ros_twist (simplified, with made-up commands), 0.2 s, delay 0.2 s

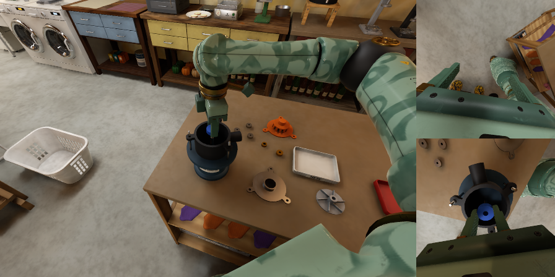R 465 -191 197, 0 0 -100, -98 20 0, 32. L 404 402 358, 0 0 -100, 0 -100 0, 110. Base. Head -23 48. Camera 122 -31 573, 61 -26 -74, -39 -92 0

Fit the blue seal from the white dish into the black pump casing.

right_twist: {linear: {x: -0.003, y: 0.000, z: -0.049}, angular: {x: 0.00, y: 0.00, z: 0.00}}
right_gripper: {position: 0.000}
left_twist: {linear: {x: 0.000, y: 0.000, z: 0.000}, angular: {x: 0.00, y: 0.00, z: 0.00}}
left_gripper: {position: 0.110}
cmd_vel: {linear: {x: 0.000, y: 0.000}, angular: {z: 0.00}}
head: {pan: 0.00, tilt: 0.00}
